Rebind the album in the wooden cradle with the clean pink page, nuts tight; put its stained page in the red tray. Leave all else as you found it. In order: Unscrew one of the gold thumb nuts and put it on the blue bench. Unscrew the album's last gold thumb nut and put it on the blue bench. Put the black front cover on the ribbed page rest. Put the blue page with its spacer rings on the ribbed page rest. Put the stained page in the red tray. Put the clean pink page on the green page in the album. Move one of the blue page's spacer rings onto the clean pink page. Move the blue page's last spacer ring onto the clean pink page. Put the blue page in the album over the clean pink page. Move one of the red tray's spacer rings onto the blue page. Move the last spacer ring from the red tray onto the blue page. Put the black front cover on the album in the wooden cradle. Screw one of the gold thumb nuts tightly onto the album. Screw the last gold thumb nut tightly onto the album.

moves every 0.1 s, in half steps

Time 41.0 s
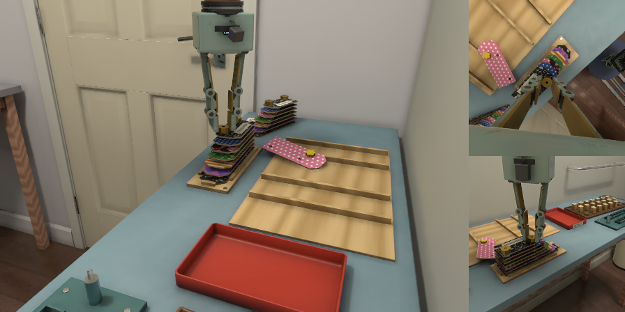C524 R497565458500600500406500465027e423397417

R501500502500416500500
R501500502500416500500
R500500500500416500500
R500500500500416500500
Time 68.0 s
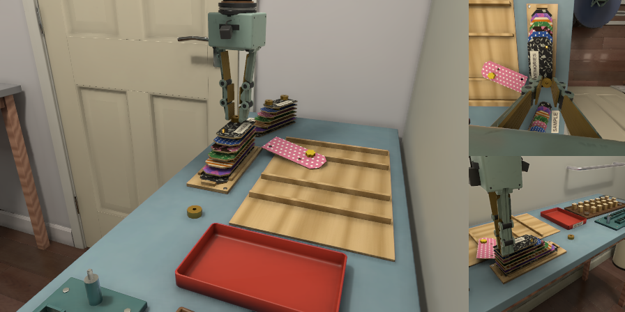C524 R504566480501600500408501540026e429406430

R498498501501416502500
R500498500501416502500
R498500501501416502500
R498500501501414502500
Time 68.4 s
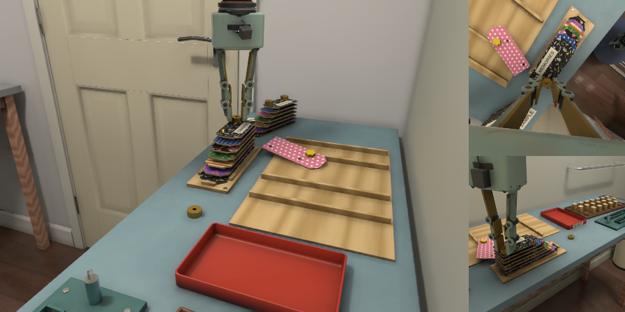C524 R505566480501600500402501481026e428406430

R498498501501414502500
R498498501501416502500
R498498501501416502500
R498498501501416502500
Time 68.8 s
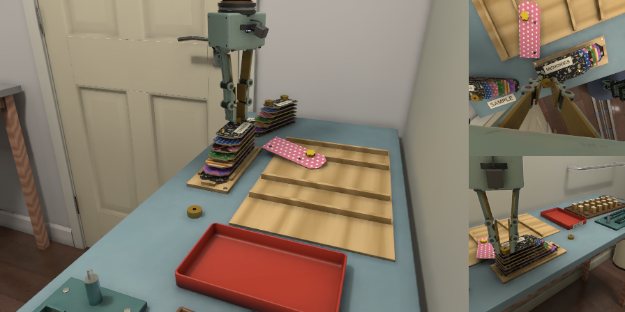C524 R505566480501600500431501428026e428406430

R498500501499416503500
R498500501501416502500
R498500501501414502500
R497498499501414502500
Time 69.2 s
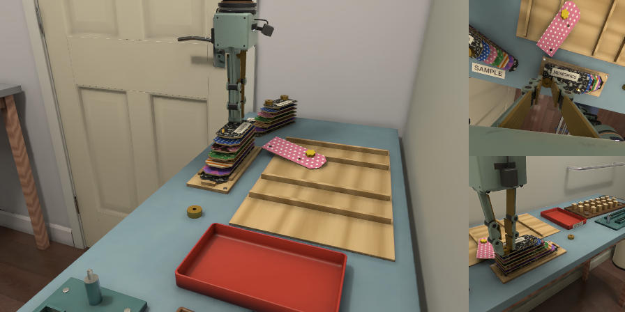C524 R505566480501600500477500403026e428406430

R498498501498416501500
R498498501498416501500
R498500501499436503500
R499500498501470502500
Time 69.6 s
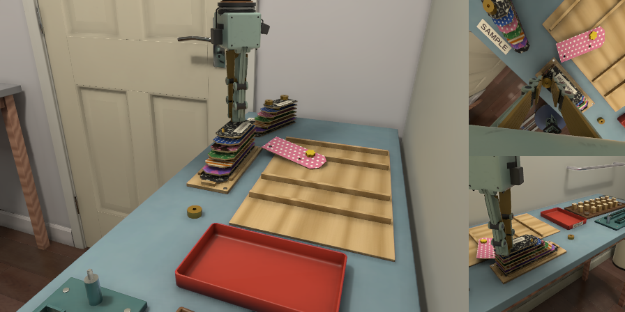C524 R504566480501600500534500406026e428406430

R499500498501492502500
hold
hold
hold
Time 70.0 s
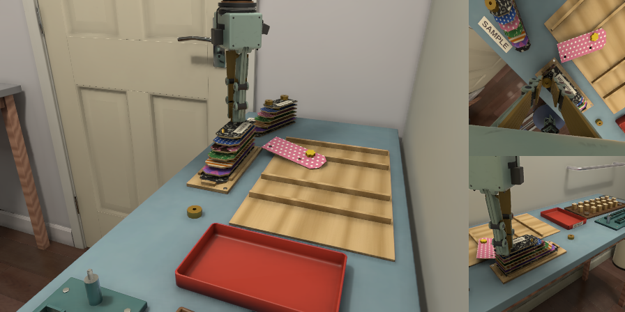C524 R505566480500600500535500406026e428406430

R498498501500500500511
hold
hold
hold
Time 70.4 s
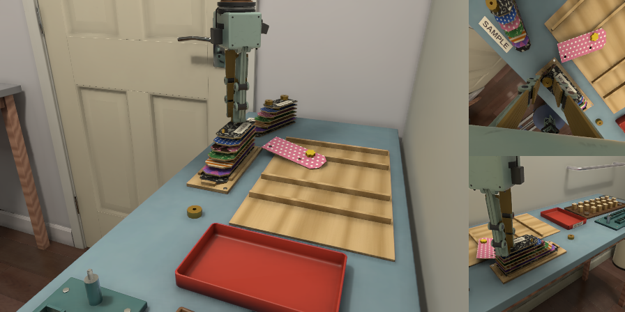C524 R504566480501600500535500407037e428406430

R502502499501520502500
R500500500501552502500
R500500500500576500500
R500500500500584500500
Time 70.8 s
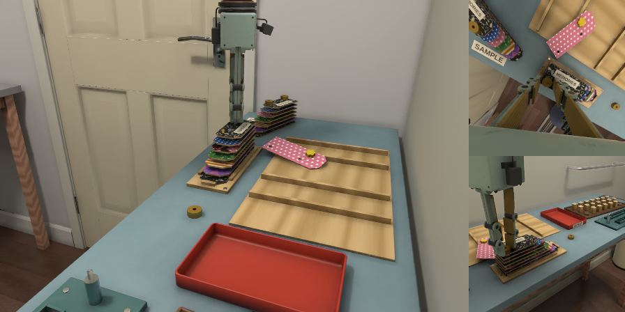C524 R504566480500600500497500400037e428406429

R500500500500584500500
R502500499500584500500
R500500500500584500500
R500500500500584500500
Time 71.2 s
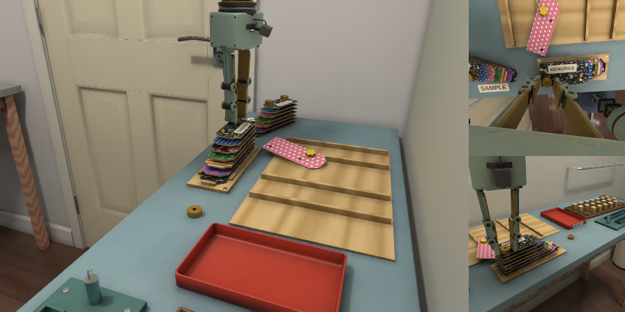C524 R504566480500600500447500415037e428406429

R500500500500584500500
R500500500500584500500
R500500500500584500500
R500500500500584500500
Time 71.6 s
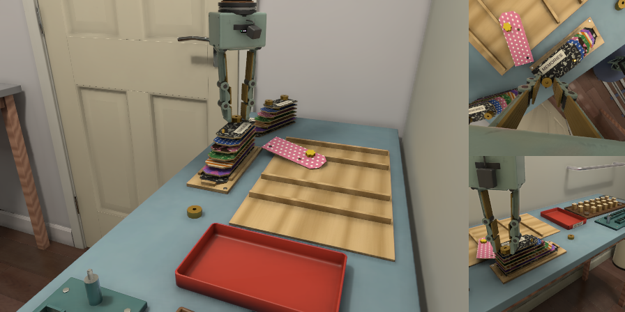C524 R505566480500600500406500467037e428406429

R498500501500584500500
R500500500500584500500
R500500500501584502500
R500500500501584502500
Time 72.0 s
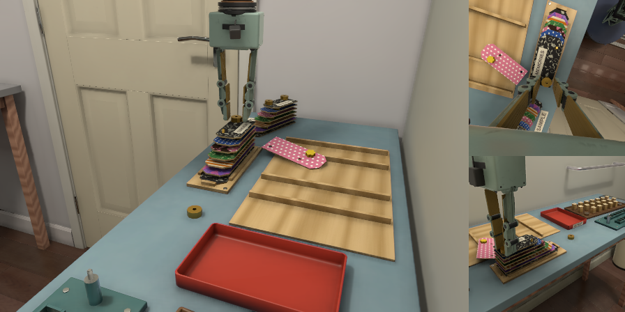C524 R504566480500600500404500527037e428406429

R500500500500584500500
R500500500498584501500
R500500500500584500500
R500500500500584500500
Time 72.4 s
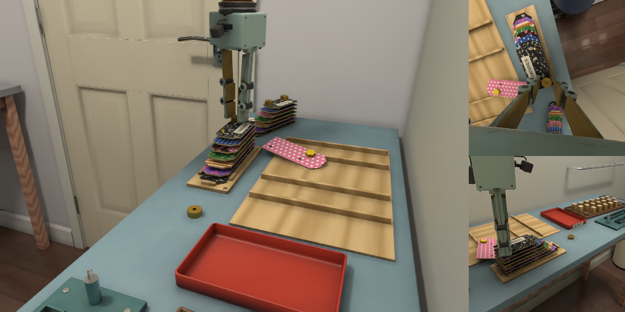C524 R504566480500600500436500577037e429406430

R500500500500584500500
R500500500500584500500
R500500500500584500500
R500500500500584500500
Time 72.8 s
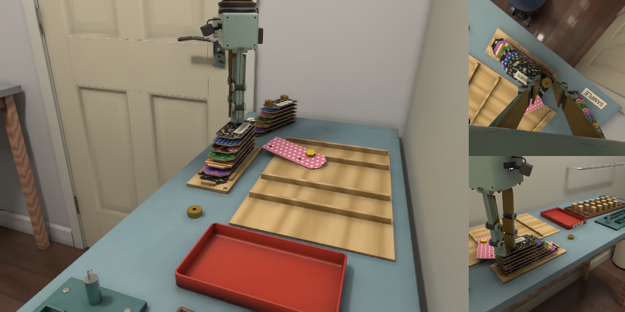C524 R504566480500600500492500600037e428406430

R501500502500584500500
R500500500500584500500
R500500500500584500500
R500500500500584500500
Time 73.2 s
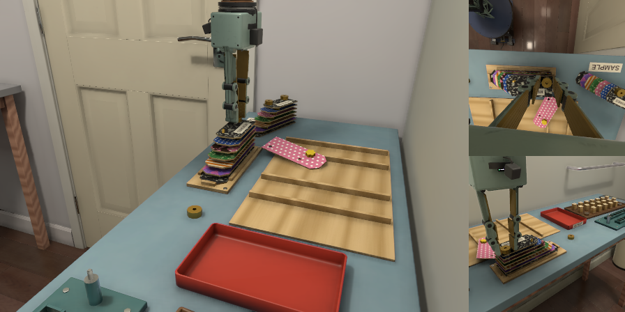C524 R504566480500600500550500587037e428406430

R500500500500584500500
R500500500500584500500
R500500500500584500500
R500502500500584500500
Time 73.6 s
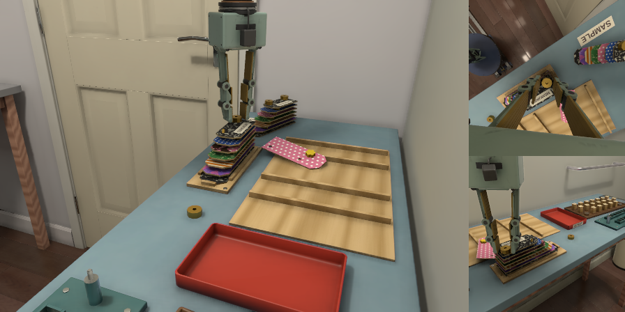C524 R504566480500600500590500543037e429406430

R500500500500584500500
R500498500500584500500
R500500500500584500500
R500500500500584500500
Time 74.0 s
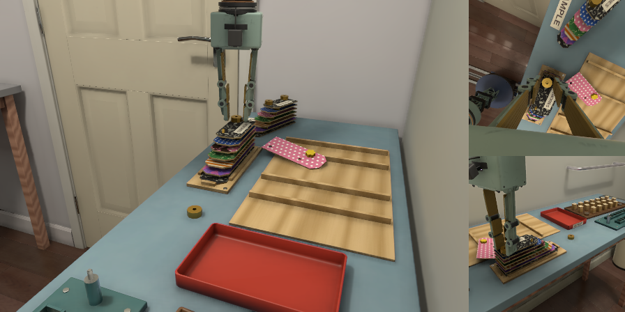C524 R504566480500600500599500483037e429406430

R500500500500586500500
R500500500500584500500
R500500500500576500500
R500500500500548500500
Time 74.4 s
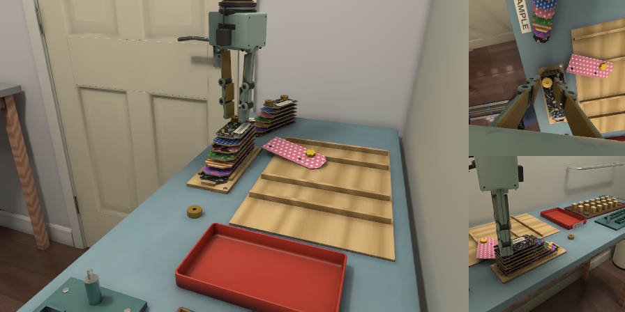C524 R504566480500600500574500433037e429406430

hold
hold
R500500500500498500480
hold
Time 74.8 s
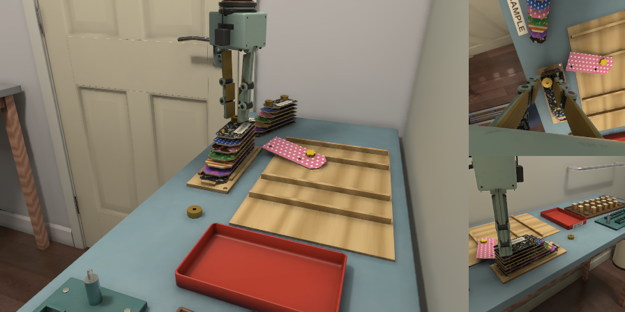C524 R504566480500600500573500431033e429406430

hold
hold
hold
hold
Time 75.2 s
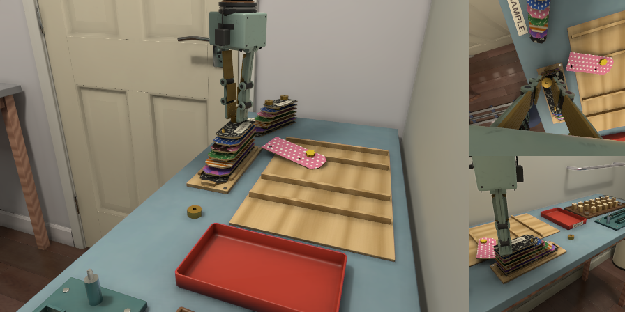C524 R504566480500600500573500431028e429406430

R500500500500492500500
R500500500500464500500
R500500500500434500500
R500500500500418500500
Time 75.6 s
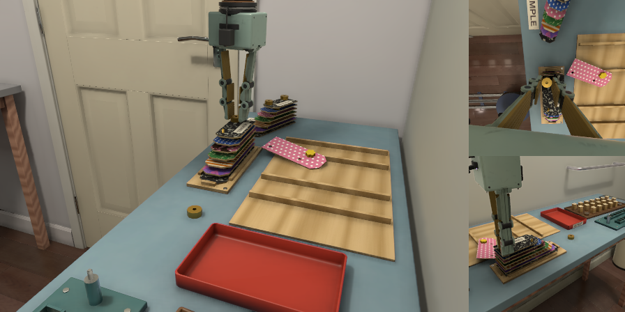C524 R504566480500600500590500457027e429406430

R500500500502414499500
R500500500502416499500
R500500500502416499500
R500500500500416500500
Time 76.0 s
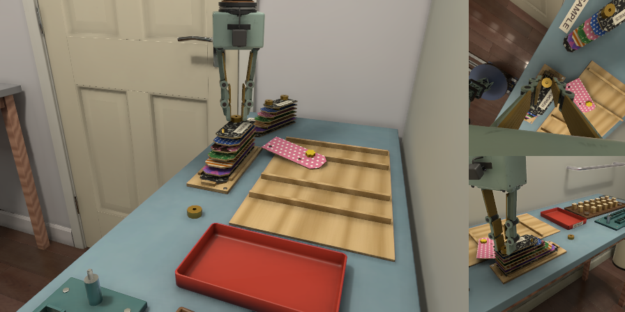C524 R504566480500600500600500509027e429406429

R500500500500416500500
R500500500500416500500
R500500500500414500500
R500500500502414499500
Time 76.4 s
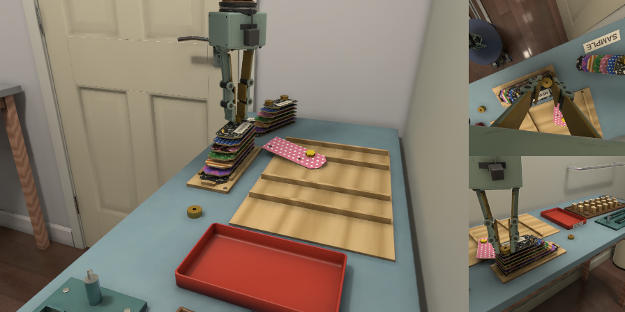C524 R504566480500600500571501570027e429406430

R500500500502416499500
R500500500502416499500
R501500502502416499500
R501500502502416499500
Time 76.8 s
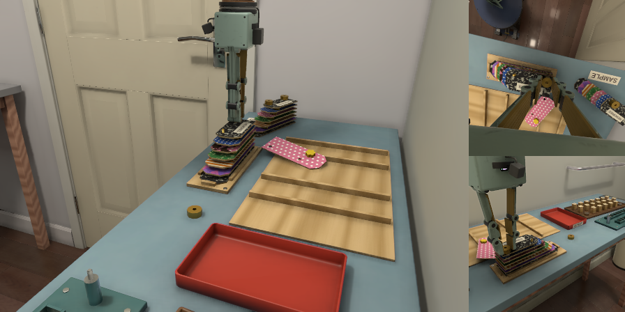C524 R504566480499600499519501598027e429406430

R501500502502416499500
R500500500502416499500
R498500501502416499500
R498500501502414499500
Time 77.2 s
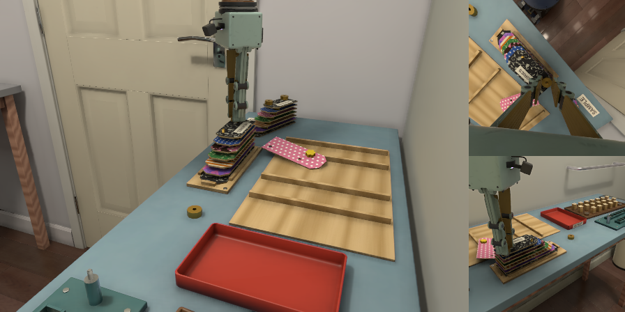C524 R505566480500600499460501592027e429406430

R498500501502414499500
R500500500503416501500
R500500500503416501500
R500500500501416502500
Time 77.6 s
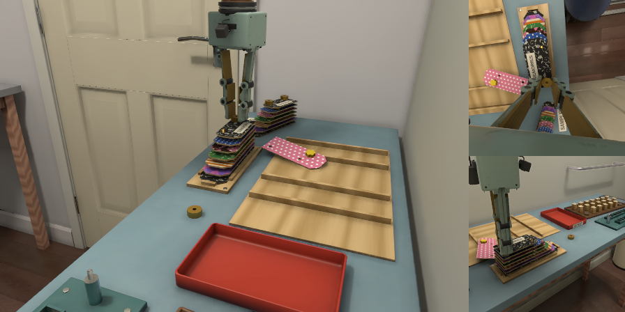C524 R505566480500600500419500558027e428406430

R498500501501416502500
R498500501501416502500
R498500501501416502500
R498500501501416502500
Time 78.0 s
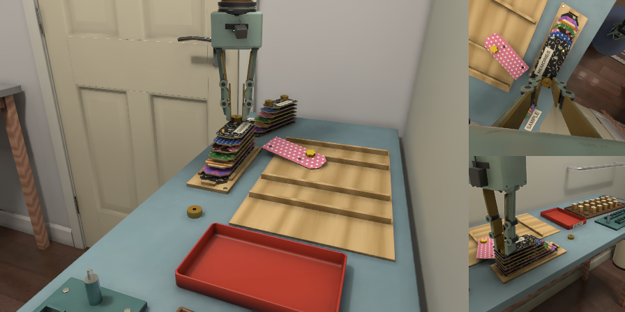C524 R505566480501600500400501494027e428406430

R498500501501416502500
R498500501501416502500
R498500501501416502500
R498500501499414503500
